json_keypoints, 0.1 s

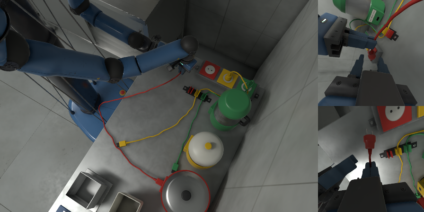R 528 101 115, -7 0 -100, 91 -41 -7, 5. L 493 146 115, 94 -6 -35, -35 -10 -93, 42. Base. Camera 609 -449 1174, -12 31 -94, 96 28 -4
{"right": {"points": [536.4, 100.7, 234.7, 516.2, 106.2, 115.9, 539.2, 95.7, 114.2]}, "left": {"points": [380.9, 153.3, 156.2, 482.3, 143.2, 85.7, 504.1, 149.5, 143.5]}, "base": [0.0, 0.0, 0.000]}

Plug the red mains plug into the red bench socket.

{"right": {"points": [536.1, 100.9, 234.9, 515.7, 106.5, 116.1, 539.1, 95.8, 114.3]}, "left": {"points": [380.9, 149.9, 156.6, 482.6, 138.8, 86.7, 504.2, 145.5, 144.6]}, "base": [0.1, -0.1, 0.000]}
